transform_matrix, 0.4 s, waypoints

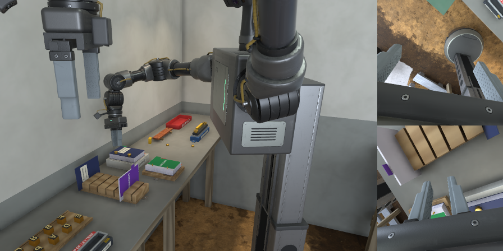R 528 -356 180, -7 34 -94, 72 -63 -28, 24. L 426 443 574, 0 0 -100, 0 -100 0, 110. Base. Camera 307 857 668, -8 -95 -31, -100 8 2
right matrix: 0.687 0.724 -0.066 0.528 0.697 -0.631 0.341 -0.356 0.205 -0.280 -0.938 0.180; gripper: 0.024
left matrix: 1.000 0.001 0.000 0.426 0.001 -1.000 0.002 0.443 0.000 -0.002 -1.000 0.574; gripper: 0.110
base: 0.000 0.000 0.000

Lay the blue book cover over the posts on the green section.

right matrix: 0.430 0.903 -0.002 0.651 0.903 -0.430 0.000 -0.301 -0.001 -0.002 -1.000 0.150
left matrix: 1.000 0.001 0.000 0.426 0.001 -1.000 0.000 0.444 0.000 0.000 -1.000 0.573
